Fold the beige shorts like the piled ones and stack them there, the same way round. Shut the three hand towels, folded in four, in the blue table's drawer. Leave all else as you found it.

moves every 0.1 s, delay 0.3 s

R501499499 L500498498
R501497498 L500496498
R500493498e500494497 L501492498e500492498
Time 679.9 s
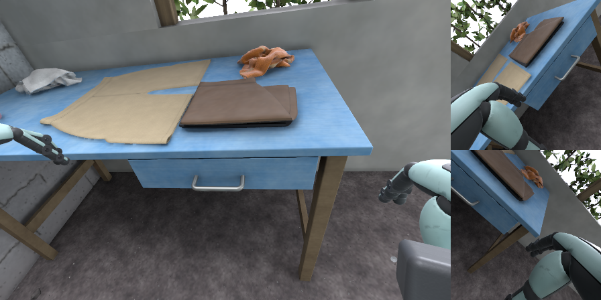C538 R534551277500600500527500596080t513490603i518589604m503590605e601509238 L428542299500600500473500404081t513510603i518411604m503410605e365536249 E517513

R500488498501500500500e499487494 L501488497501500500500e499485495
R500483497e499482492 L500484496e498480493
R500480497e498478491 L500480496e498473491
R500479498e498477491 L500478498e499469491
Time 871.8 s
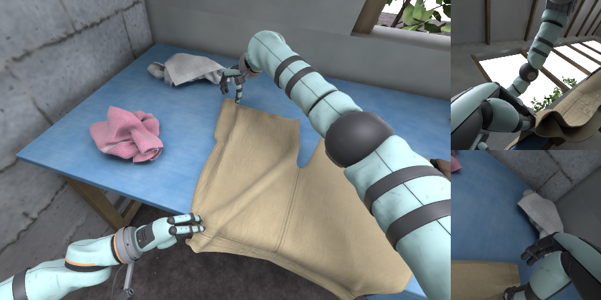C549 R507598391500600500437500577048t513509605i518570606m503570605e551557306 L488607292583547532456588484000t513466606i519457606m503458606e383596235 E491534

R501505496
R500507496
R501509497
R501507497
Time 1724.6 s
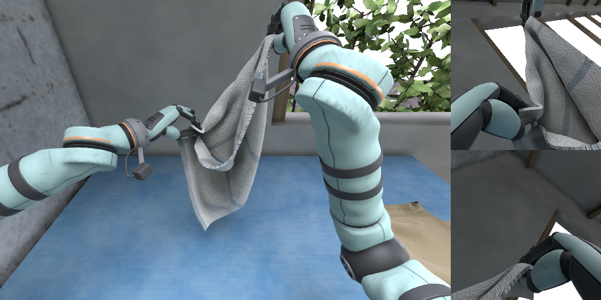C532 R519508356484533593504406534000t514532604i518543604m504540606e558582298 L482554357559563551462577448000t515462603i518452605m506452604e387564285 E500526

Lt501479488i498519491m499506497
Lt499499499i499504498m498499500
Lt498511502i500495500m498495502
Lt497512502i499494500m498495501
Lt498512502i499493500m499495501
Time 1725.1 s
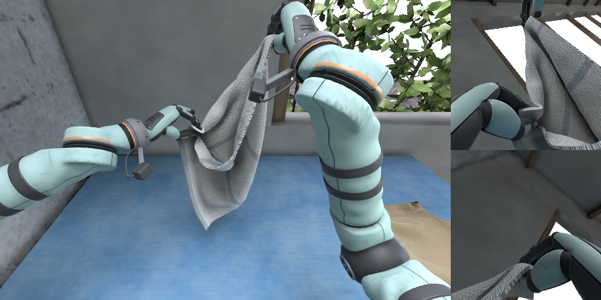C532 R519508356484533593504406534000t514532604i518543604m504540606e558582298 L482554357559563551462577448000t515463603i519452606m505452604e387564284 E500526

Lt499506501i500497500m500498500
Lt500501500
Lt500502500i500498500m500498500
Lt500506500i500494500m500494500
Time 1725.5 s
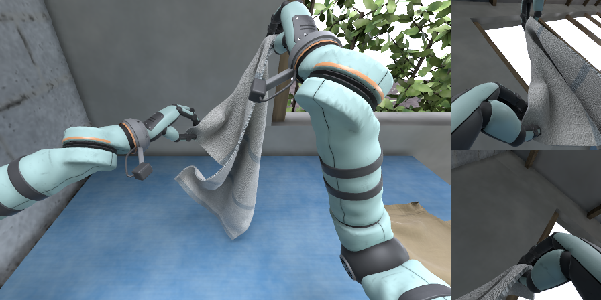C532 R519508356484533593504406534000t514532604i518543604m504540606e558582298 L482554357559563551462577448016t513475605i518446605m503446605e387564284 E500526

hold
hold
hold
hold
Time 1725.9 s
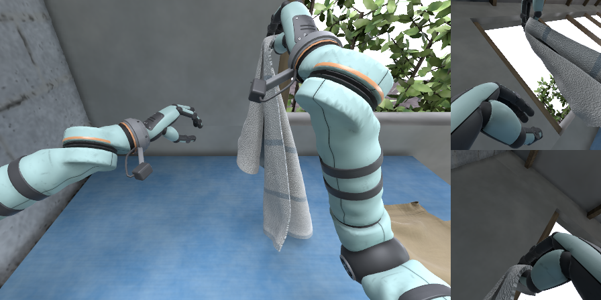C532 R519508356484533593504406534000t514532604i518543604m504540606e558582298 L482554357559563551462577448023t513479605i518443605m503443605e387564285 E500526

hold
hold
Lt500502500i500498500m500498500
Lt500507500i500493500m500493500
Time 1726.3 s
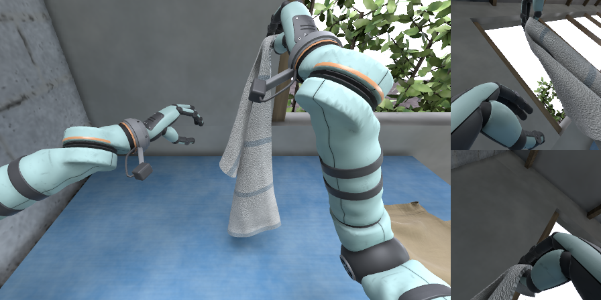C532 R519508356484533593504406534000t514532604i518543604m504540606e558582298 L482554357559563551462577448029t512482605i518440605m503440605e387564284 E500526

hold
hold
hold
hold
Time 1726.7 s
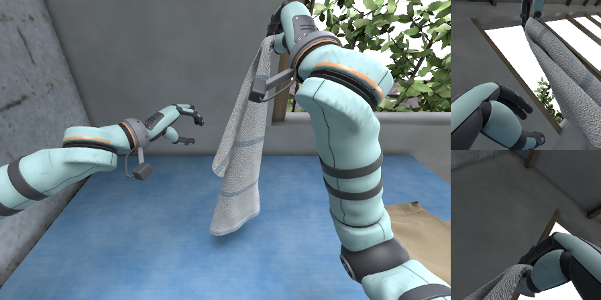C532 R519508356484533593504406534000t514532604i518543604m504540606e558582298 L482554357559563551462577448036t512485605i518436605m503436605e387564284 E500526

Lt500502500i500498500m500498500
Lt500504500i500496500m500496500
hold
hold
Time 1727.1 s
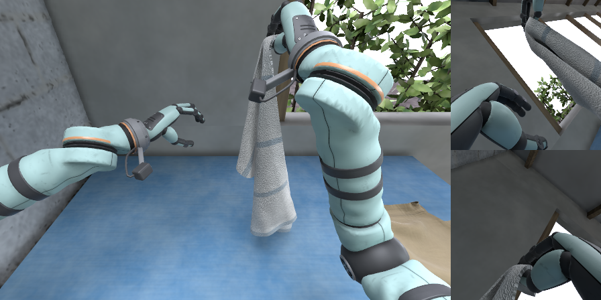C532 R519508356484533593504406534000t514532604i518543604m504540606e558582298 L482554357559563551462577448043t512488605i518433605m503433605e387564284 E500526

hold
hold
hold
hold
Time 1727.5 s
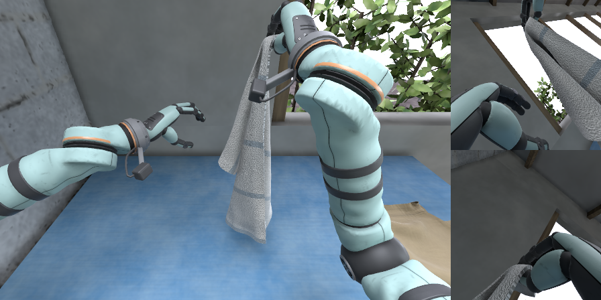C532 R519508356484533593504406534000t514532604i518543604m504540606e558582298 L482554357559563551462577448050t512492605i518430605m503429605e387564284 E500526

hold
L498498496
L495499493500501499500
L492499491501502498500
